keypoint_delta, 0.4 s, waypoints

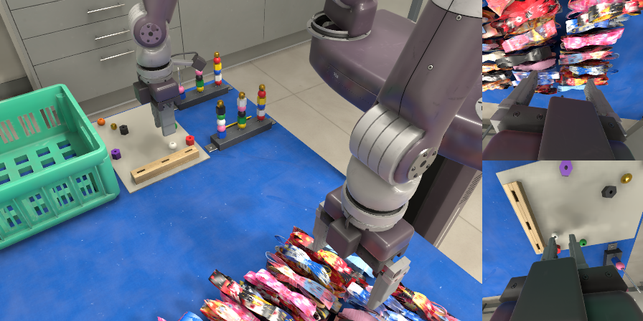R -165 504 657, 0 100 1, -56 -1 83, 26. L 147 459 279, 0 100 0, -56 0 83, 94. Base. Camera 566, 0 68 73, 100 0 0

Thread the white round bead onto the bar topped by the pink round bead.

R512514488500500497500501497 L500500500500500500500500500 B500500500
